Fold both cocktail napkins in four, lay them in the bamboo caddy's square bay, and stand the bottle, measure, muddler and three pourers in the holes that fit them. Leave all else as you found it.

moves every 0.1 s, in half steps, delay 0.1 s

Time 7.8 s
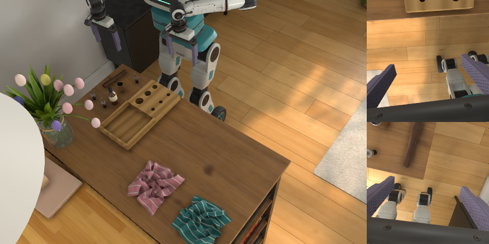C553 R379814609500600500418500557128e352757678 L474811574500600500418500557128e547747591

hold
B500500502
B500500508
B500500516
B500500524
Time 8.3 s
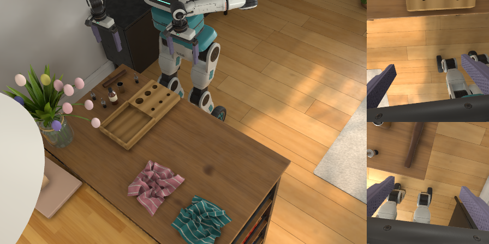C553 R381814607500600500416500555128e352757676 L476811574500600500416500555128e549747593

B500500532
R501500498 L503500499 B500500540
B500500547
R503500499 B500500553
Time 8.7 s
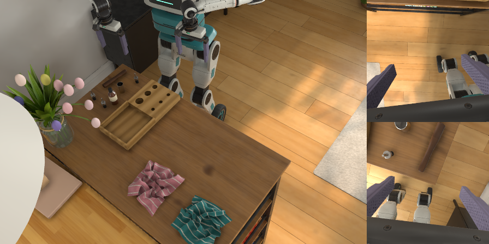C553 R391814597500600500411500545128e355757662 L490811576500600500410500544128e561747603

B500500559
B500500565
B500500570
L502500501 B500500574
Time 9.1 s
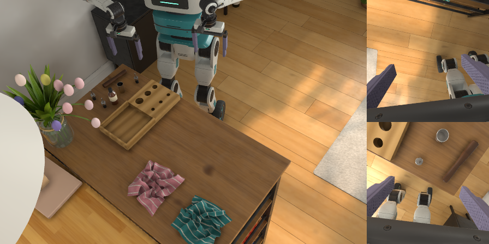C553 R411814584500600500404500527128e363757640 L512811582500600500404500526128e576747622

B500500577
B500500579
B500500581
B500500583
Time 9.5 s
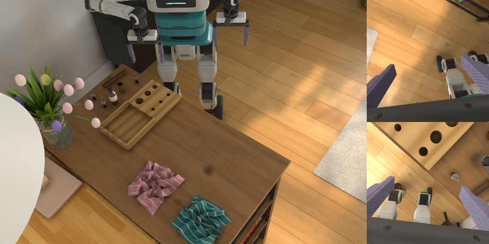C553 R439814573500600500400500503128e378757616 L537811596500600500400500503128e590748650

R503500499 B500500583
B500500582
R500500500 B500500581
B500500579
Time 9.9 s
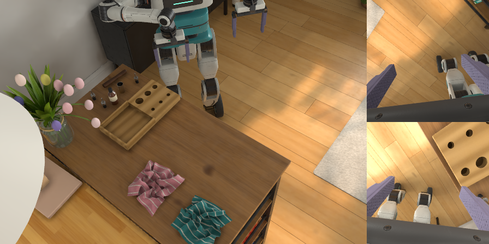C553 R470814569500600500402500478128e400757596 L559811616500600500403500478128e597748681

B500500576
B500500572
B500500567
B500500562
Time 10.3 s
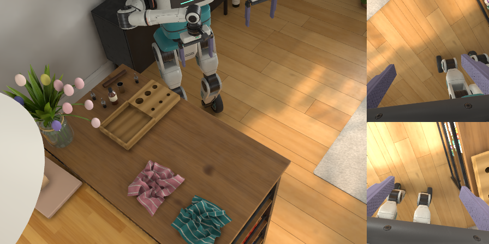C553 R497814572500600500410500457128e423757583 L574811637500600500410500457128e596748709

B500500557
R498500499 B500500551
L498500499 B500500544
B500500536
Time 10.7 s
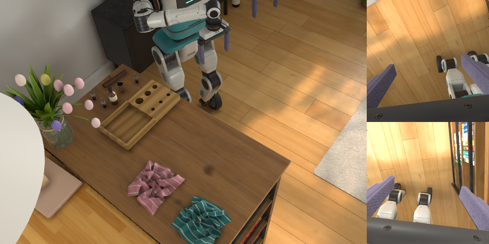C553 R515814578500600500418500443128e440757577 L581811654500600500418500443128e591748729

B500500529
R498500499 B500500521
L501500498 B500500513
R498500499 L499500497
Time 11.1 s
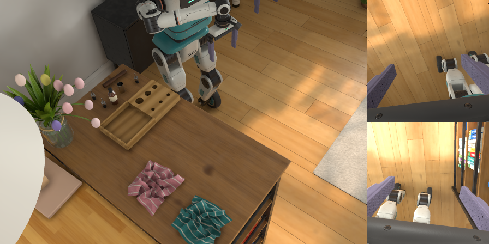C553 R522814581500600500422500438128e448757575 L583811662500600500422500438128e589747737

B504500501
B510500500
B518500500
B526500500
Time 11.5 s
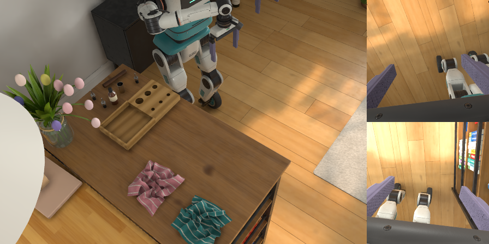C553 R525814578500600500422500438128e450757572 L585811659500600500422500438128e591747734

B533500500
B539500500
B545500500
B551500501
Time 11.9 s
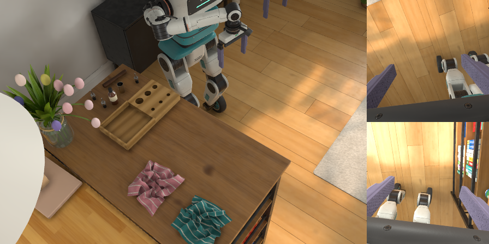C553 R535814565500600500422500438128e461757559 L595811646500600500422500438128e601747721

B556500501
B560500500
B564500500
B567500500
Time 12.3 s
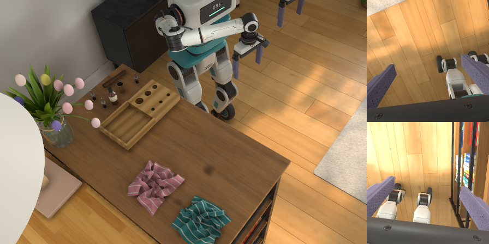C553 R551814545500600500422500438128e477757539 L612811626500600500422500437128e617747701

B569500500
B571500500
B572500500
B571500501
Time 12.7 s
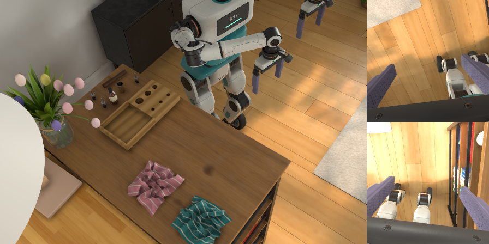C553 R571814520500600500422500438128e496757515 L631811601500600500422500437128e637747676

B570500501
B569500500
B567500500
B563500500
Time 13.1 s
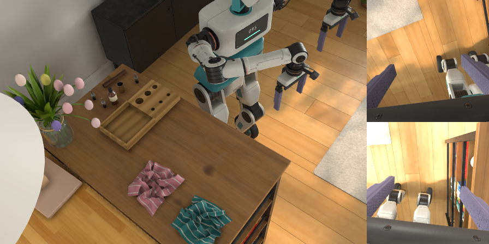C553 R590814497500600500422500438128e516757491 L650812578500600500422500437128e656747653

B559500500
B555500500
B550500500
B543500500
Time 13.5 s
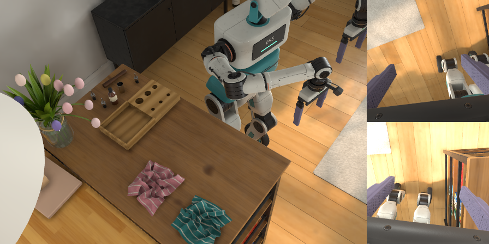C553 R605814478500600500422500438128e531757472 L665812559500600500422500437128e671747634

B537500500
B531500500
B524500500
B516500500
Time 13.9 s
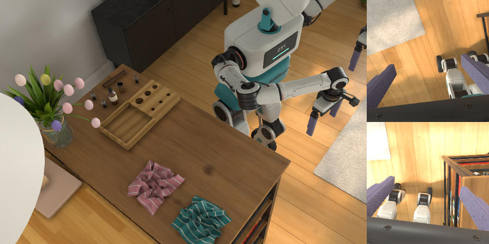C553 R614814467500600500422500438128e540757461 L674812548500600500422500437128e679747623

B509500500
B503500499
B500500494
B501500487
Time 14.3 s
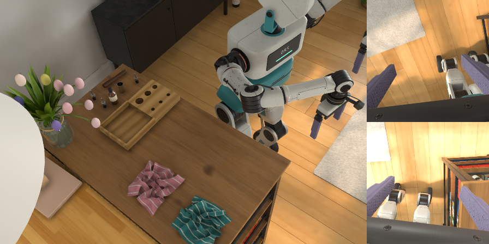C553 R615814465500600500421500438128e540757459 L675812546500600500422500438128e681747620

B502500479
R499500497 B503500471
R498500499 L499500497 B504500463
B505500456
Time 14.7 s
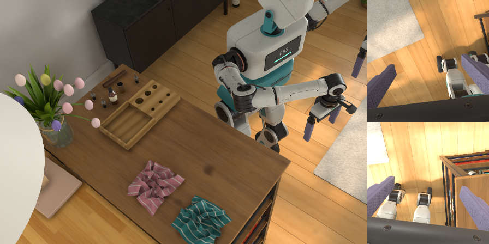C553 R606814460500600500417500445128e531757461 L673811535500600500417500445128e685747609

R498500499 B505500450
B505500445
B505500439
B506499434
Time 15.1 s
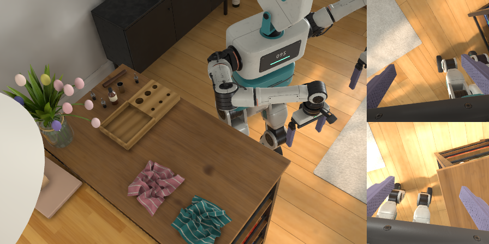C553 R587814453500600500409500460128e513757466 L666811515500600500409500459128e690747586

B506499429
R498502499 L499500497 B507500426
B507500422
B507499420
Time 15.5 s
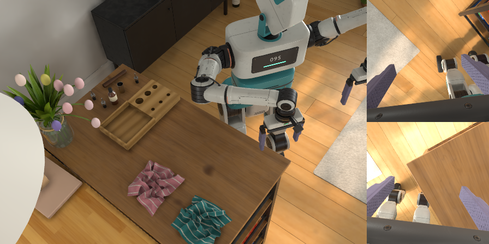C553 R560814448500600500402500481128e491757477 L651811491500600500402500481128e691747555

B507499418
B507500417
B507500417
B508499417
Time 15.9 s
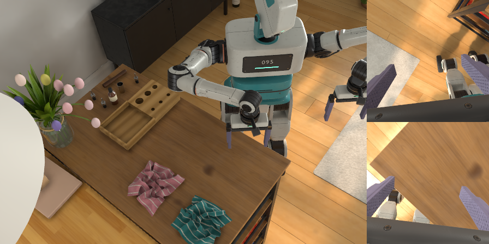C553 R530814450500600500400500506128e471757495 L629811469500600500400500506128e683747521

B508499418
B507499420
B506500423
B506500426
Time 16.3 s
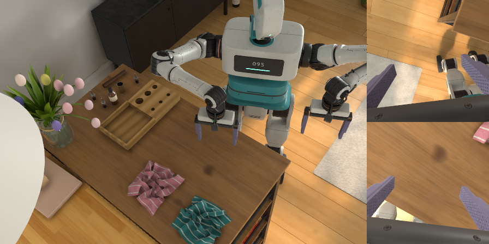C553 R502814458500600500405500530128e455757517 L602811453500600500405500530128e668747490

B507500430
B506499434
B506499439
B505500445
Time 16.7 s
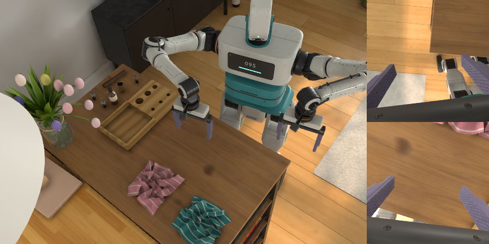C553 R480814471500600500413500549128e447757537 L578812445500600500413500548128e649747468

B504500452
L503500499 B503500458
B503500464
B503500471
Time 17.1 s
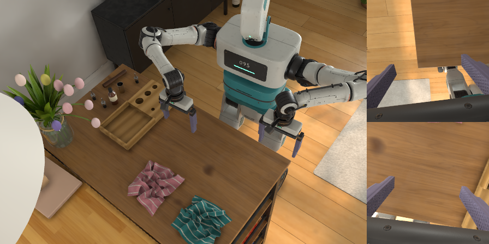C553 R468814481500600500420500560128e444757552 L562811443500600500420500560128e636747456

R501500498 B502500479
B501500487
R503500499 L503500499
hold
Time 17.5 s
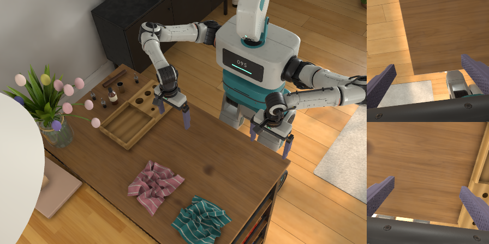C553 R465814485500600500423500563128e443757556 L557811442500600500422500563128e631747453

R501500498
hold
hold
hold
hold
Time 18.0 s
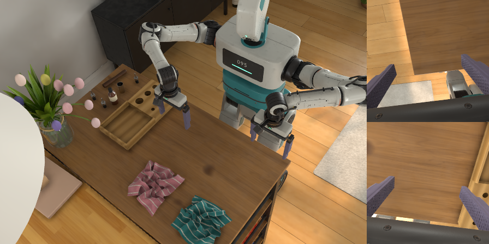C553 R465814484500600500423500563128e443757556 L557811442500600500422500563128e631747453

hold
L502500497
L505498491499496502500
L508494486500494504500
L513494482499492506500e523504509
L517494475498490508500e527504514
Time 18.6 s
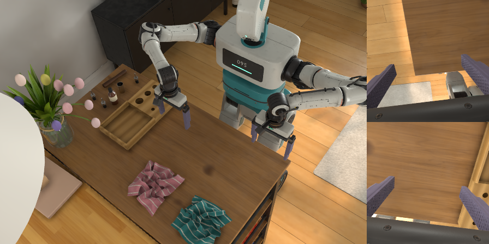C553 R465814484500600500423500563128e443757556 L558811440498600499420499561128e634748454

L519492472498488508500e529508513
L522490467498486511500e535516512
L526490464499486513500e540520515
L530492462499484513500e542526516
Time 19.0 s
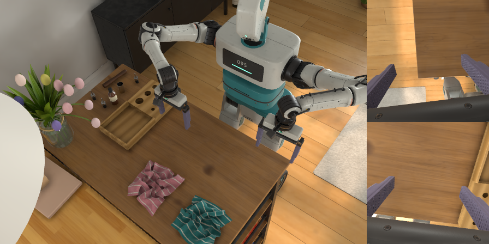C553 R465814484500600500423500563128e443757556 L563809434490599497415493553128e642752457

L530494462500482516500e542530516
L530498462501482517500e543536514
L530502462500484519500e541544513
L527508463502486520500e539552512
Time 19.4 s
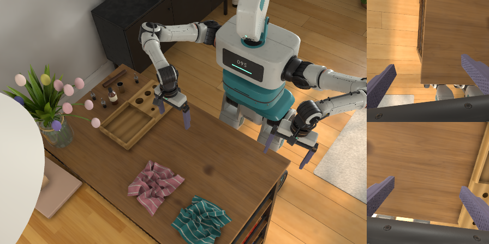C553 R465814484500600500423500563128e443757556 L570808425478597496411482541128e652760460

L522512464504486521500e533552511
L513516466504486521500e526560504
L503520472505490522500e521566501
L492526474507494523500e512570496
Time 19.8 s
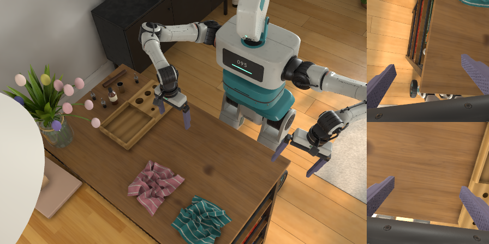C553 R465814484500600500423500563128e443757556 L573811418462592496412465532128e658774461

L478528478507496523500e505570491
L465528481505500522500e495572485
L451526489505504522500e481572477
L437526492504508521500e470568473
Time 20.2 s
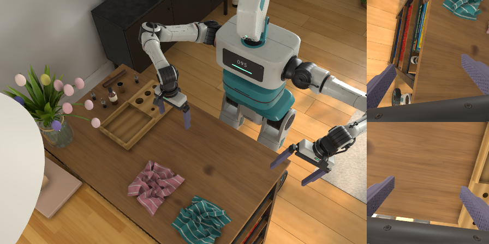C553 R465814484500600500423500563128e443757556 L568817413446584500419449528128e657790458

L419518498502512520500e459562468
L408512505501514517500e445548460
L399506512501518514500e438540460
L393498519497520512500e431528459
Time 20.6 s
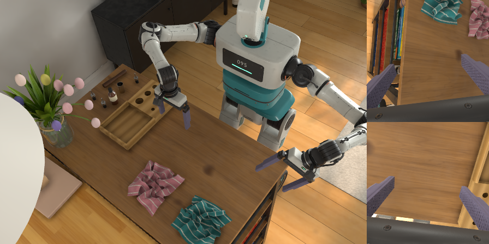C553 R465814484500600500423500563128e443757556 L550821414436576507430438535128e645801450

L388492526493522512500e426518460
L389486533489524510500e425506462
L391480537487524506500e419492463
L395476542485524502500e422478467
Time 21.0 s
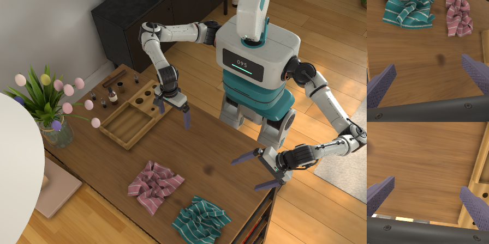C553 R465814484500600500423500563128e444757556 L526819420433572515442435550128e627803441

L400476545483524501500e421470471
L409478546479524499500e423464477
L420482543477522496500e424460482
L431486538477522491500e430454488
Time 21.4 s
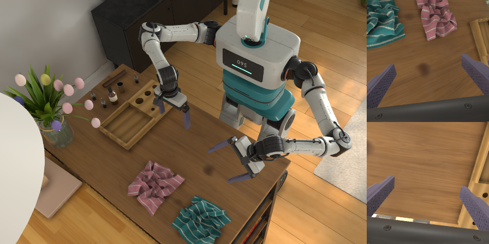C553 R465814484500600500423500563128e444757556 L504814429437575517452444568128e610795435

L442492530477520488500e434448493
Re501498498 L453498523473518486500e440444499
L465502516473516484500e447446503
L474502505474512482500e449448507
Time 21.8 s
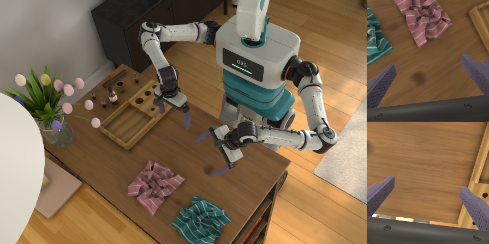C553 R465814484500600500423500563128e444757556 L492813435447584511459463584128e596783435

L480502498475510483500e454448510
L488500493475508483500e461454511
L492498490477506484500e467460513
L495496490480506486500e474464512
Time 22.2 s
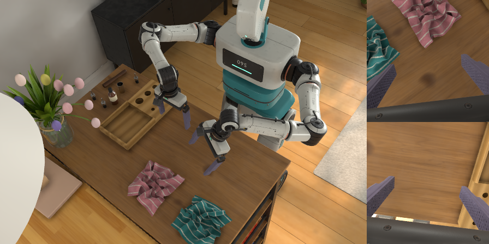C553 R465814484500600500423500563128e444757556 L489813435459591498462485591128e587773437

L498498487484504488500e479472511
L500496488489502491500e483478509
L501496491491502495500e487484506
L499498497495500497500e492490505
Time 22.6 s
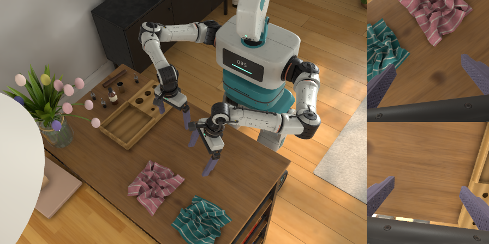C553 R465814484500600500423500563128e444757556 L488812432467594490464498593128e583768439

L501500498497500498500
hold
L500500500
hold
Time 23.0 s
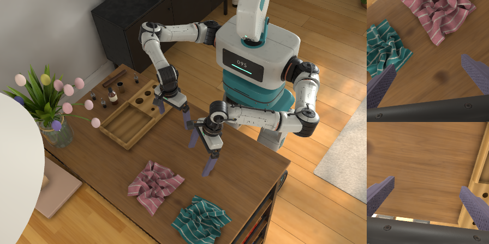C553 R465814484500600500423500563128e444757556 L488812432468594487464500593128e582767439

R498500499500500500483 L499502502500500500483
R487510490496496502500 L493510503
R473520479492490505460 L486522503500500500460
R455534466487484506460 L478536505502500501460
R439544454482480510460 L470546508502500501460
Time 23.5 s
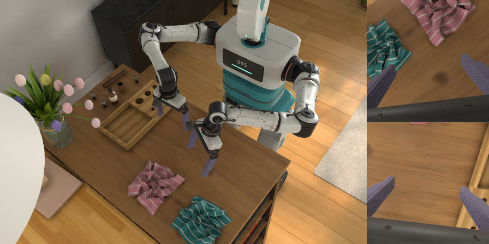C553 R461817481498600496419501559124e442760556 L486815432468594488464500593117e580770439

R431550447479476511460 L467554508500500500460
R429550443479474511460 L466556510500500500460
R431548444478474513460 L467554508500500500460
R434546446478476513460 L467552508500500500460e470518508
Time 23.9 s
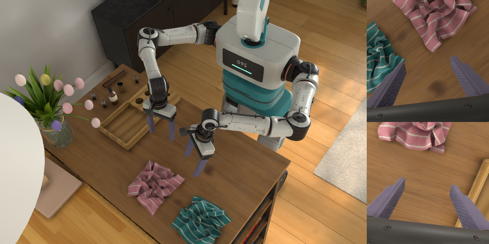C553 R446828470493598481410502543082e439768557 L479827434468594488464500593082e574775440

R445538455482480510460 L474544508499500502460e478514505
R457530467486486508460 L480534506499500502460
R475516480490492505469 L489518503500500500460
R491504492 L496506502500500500460
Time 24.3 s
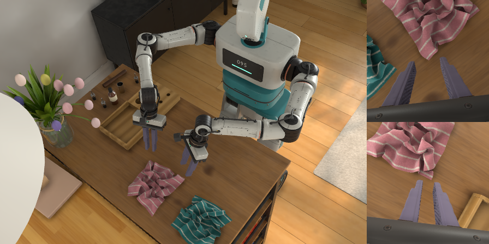C553 R436835461490594468405500531000e437773557 L474835436468594488464500593044e570778441

L500500500500500500467
R503500499500500500500
R500500500 L500500500
hold
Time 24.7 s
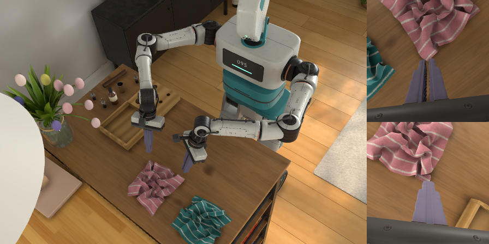C553 R435836460489594467405500530000e437773558 L474836436468594488464500593005e570778441

hold
hold
R499514495 L497514498
R499532490 L490532497
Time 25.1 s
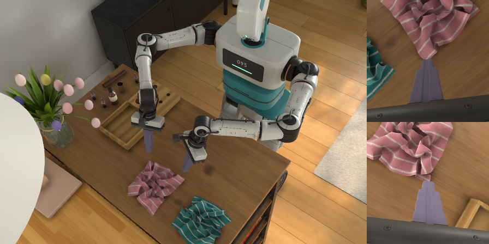C553 R435836460489594467405500530000e437774557 L473837436468594488464500593000e570778441

R498550485 L484550495
R496558484 L481556493
R496554484 L481552493
R496544484 L483544494
